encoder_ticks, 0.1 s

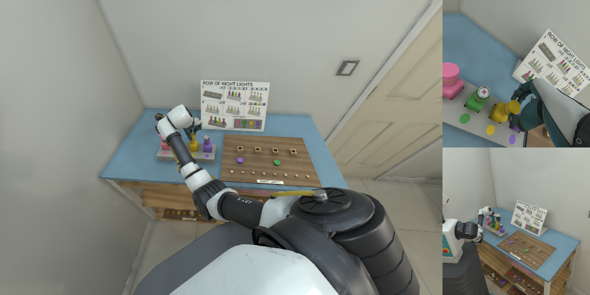R joints 37 -12 76 -34 -84 39, 602 -199 147, 0 1 -100, 78 -63 -1, 25, tips 14 27 124, 24 67 125, 6 66 125, -10 42 56, -22 42 51. Torso joints 440. Base. Head -32 49. Camera 58 -42 680, 56 -34 -76, -52 -85 0
2464,1908,2915,1662,1089,2487,25,14,27,124,24,67,125,6,66,125,-10,42,56,-22,42,51,440,0,0,2048,1689,2605

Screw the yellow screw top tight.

2541,1886,2734,1525,998,2830,10,18,47,118,22,56,122,6,57,122,-10,42,56,-21,41,52,440,0,0,2048,1689,2605
